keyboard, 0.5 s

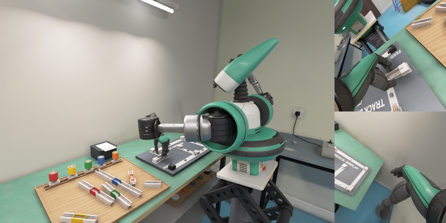R 395 84 1295, 0 100 0, -75 0 66, 96, tips 15 -12 123, 21 106 124, 4 106 125, -13 107 122, -28 104 102. L -28 475 1005, -3 100 1, -76 -3 65, 31, tips 15 -24 125, 24 -70 126, 7 -70 126, -10 -40 66, -22 -39 60. Base. Camera 1351, 1 21 98, 100 -3 0

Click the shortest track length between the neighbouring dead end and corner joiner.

L> a13 f9 w11 l1
